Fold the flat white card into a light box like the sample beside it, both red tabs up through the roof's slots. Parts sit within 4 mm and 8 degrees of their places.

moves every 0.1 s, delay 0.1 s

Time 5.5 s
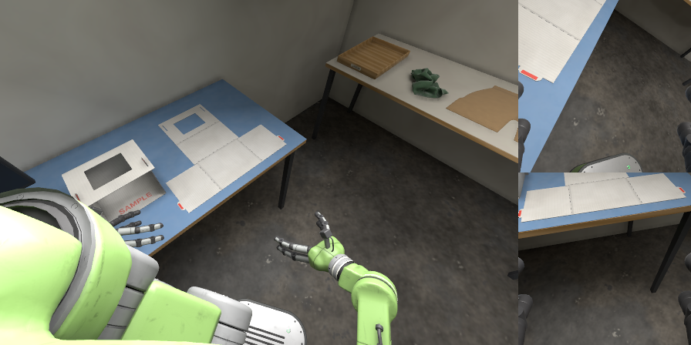C554 R530662311456551574586501551126t518426647i518574647m482574647r482426647e541634190 L415662317565553555576456452126t518574647i518426647m482426647r482574647e446616260

hold
B501499502
B504495508
R501500500 L501500500 B509490517
B514485525
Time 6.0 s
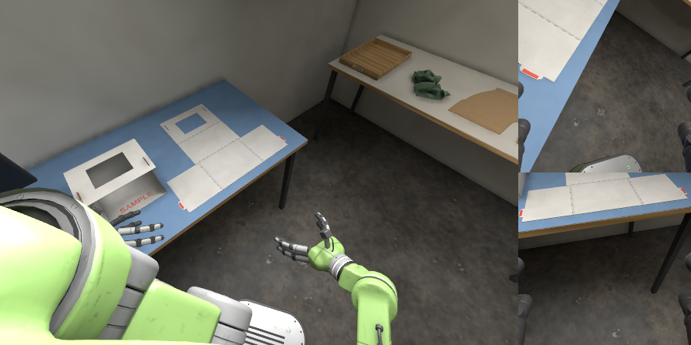C554 R531662311456551574586500551126t518426647i518574647m482574647r482426647e541634190 L415662317565553555576456452126t518574647i518426647m482426647r482574647e447616260

B519480533
B523476540
B527472548
B531468554
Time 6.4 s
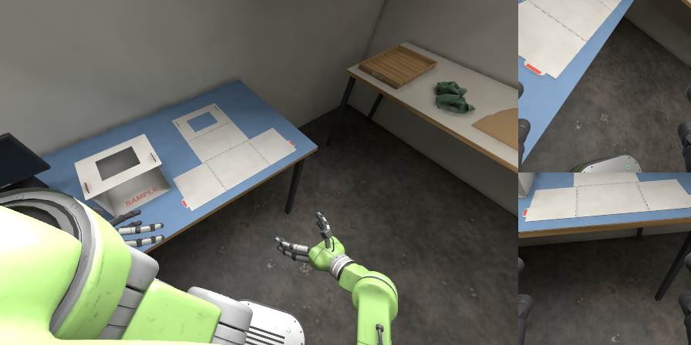C554 R531662311456551574586501551126t518426647i518574647m482574647r482426647e539634189 L415662317565553555576456452126t518574647i518426647m482426647r482574647e446616260

B534465561
B538462566
B541460571
B543457575
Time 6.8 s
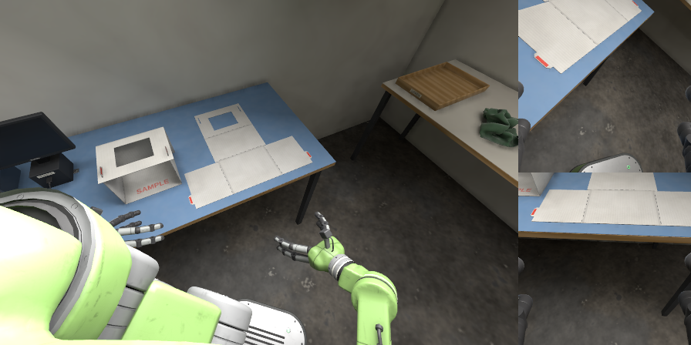C554 R531662311456551574586500551126t518426647i518574647m482574647r482426647e538634188 L415662317565553555576456452126t518574647i518426647m482426647r482574647e445616261

B545455578
B547454580
B548453583
L500500502 B548453584
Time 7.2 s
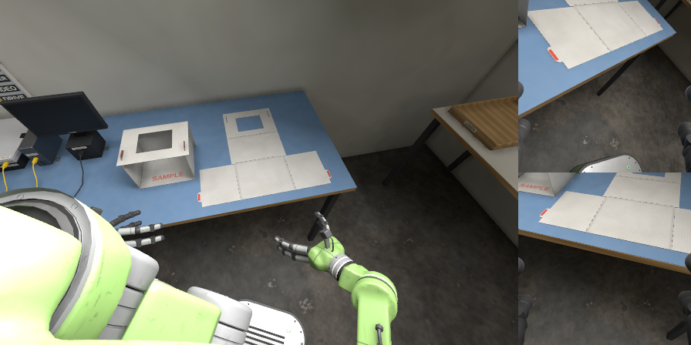C554 R530662311456551574586501551126t518426647i518574647m482574647r482426647e536634188 L415662317565553555576457452126t518574647i518426647m482426647r482574647e444616261

B548454583
B548454581
B546455580
B544456577
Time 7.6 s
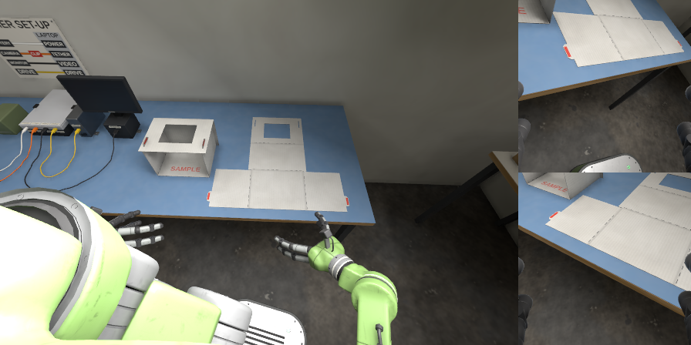C554 R530662311456551574586501551126t518426647i518574647m482574647r482426647e536634187 L415662317565553555576457452126t518574647i518426647m482426647r482574647e444616260

B543458574
B540460570
B537463565
B533466559
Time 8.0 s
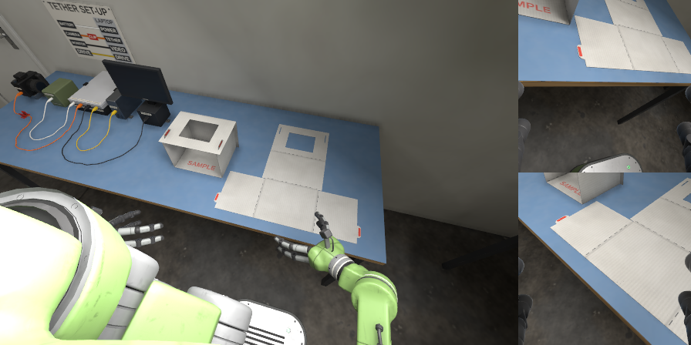C554 R530662311456551574586501551126t518426647i518574647m482574647r482426647e537634188 L414662317565553555576457452126t518574647i518426647m482426647r482574647e444616260

B530469552
B526473546
B521477539
B517482531
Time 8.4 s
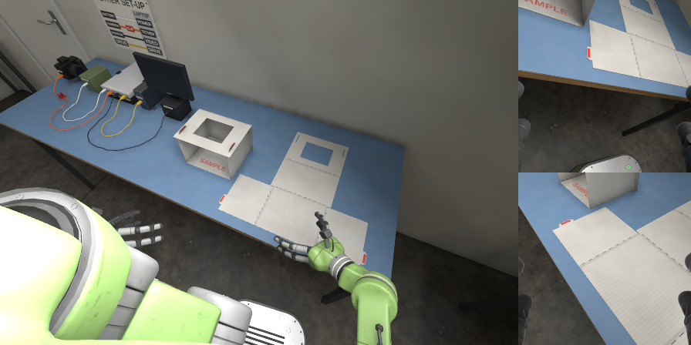C554 R530662311456551574586501551126t518426647i518574647m482574647r482426647e538634188 L414662316565553555576457452126t518574647i518426647m482426647r482574647e444616260

B512487522
B508492514
B503496506
hold
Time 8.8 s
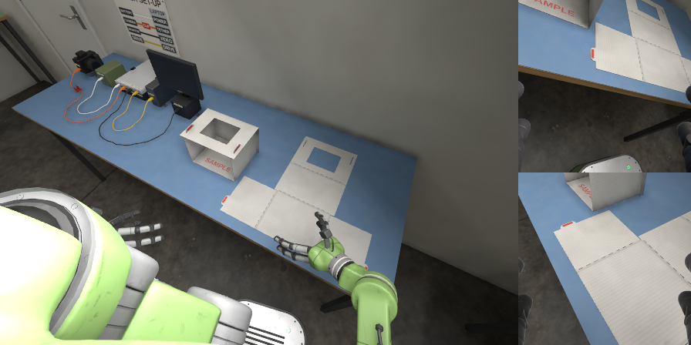C554 R530662311456551574586501551126t518426647i518574647m482574647r482426647e540634189 L414662316565553554576457452126t518574647i518426647m482426647r482574647e445616259

hold
hold
hold
hold
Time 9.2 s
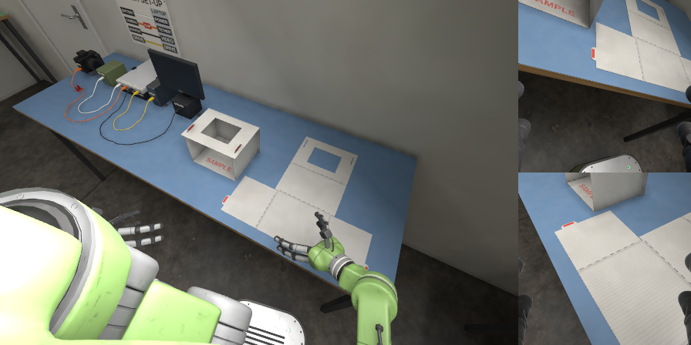C554 R531662311456551574586501551126t518426647i518574647m482574647r482426647e542634190 L415662317565553555576456452126t518574647i518426647m482426647r482574647e447616260

hold
R501504500e500504500 L501504500e500504500
R500512500e500512500 L500511500e500512500
R500519499e500519500 L500519500e500519500
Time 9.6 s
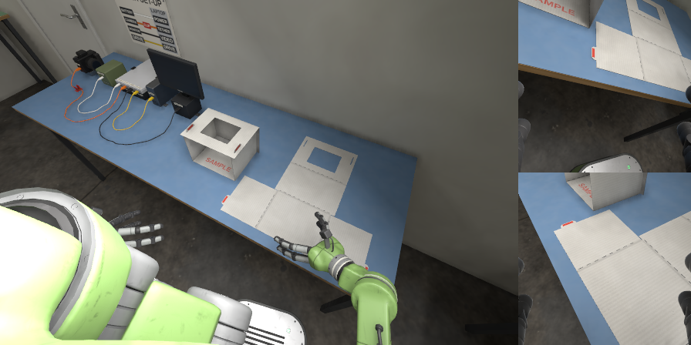C554 R530662311456551574586501551126t518426647i518574647m482574647r482426647e541633190 L415662317565553554576456452126t518574647i518426647m482426647r482574647e446615260

R500524499e500522500 L500524500e500523500
R501526500e500522500 L501526500e500525500
R501525500e500522500 L501524500e500524500
R501523500e500522500 L501523499e500523500
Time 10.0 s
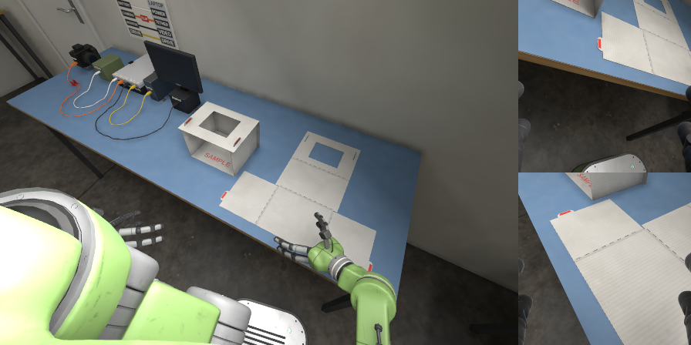C554 R530663311456551574586501551126t518426647i518574647m482574647r482426647e541633190 L415664317565553554576456452126t518574647i518426647m482426647r482574647e446615260

R500520500e500522500 L501519499e500520500
R500513500e500520500 L500513500e501516500
L500505500
hold
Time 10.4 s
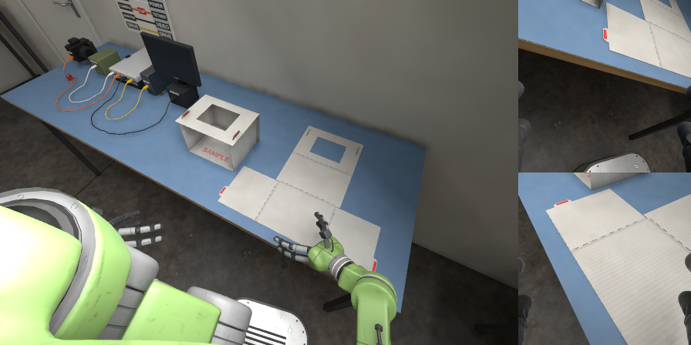C554 R530662311456551574586501551126t518426647i518574647m482574647r482426647e541633190 L415662317565553555576456452126t518574647i518426647m482426647r482574647e446615260

hold
hold
hold
L501500500
L502500502499500500500
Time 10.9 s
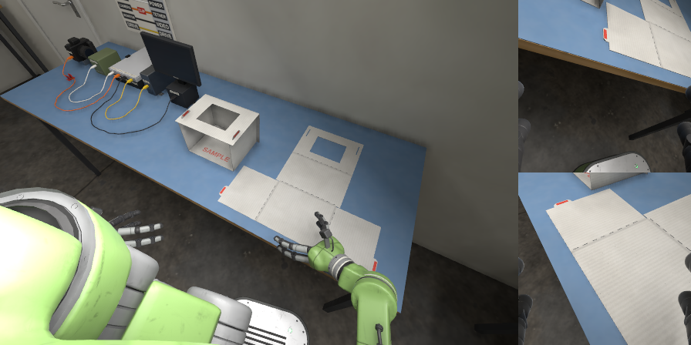C554 R530662311456551574586501551126t518426647i518574647m482574647r482426647e541634190 L415662317565553555576456452126t518574647i518426647m482426647r482574647e446616260

L504501506497501499500
L508502511495502499500
L512502516493502499500
Re500500501 L516503521491502498500e501506504
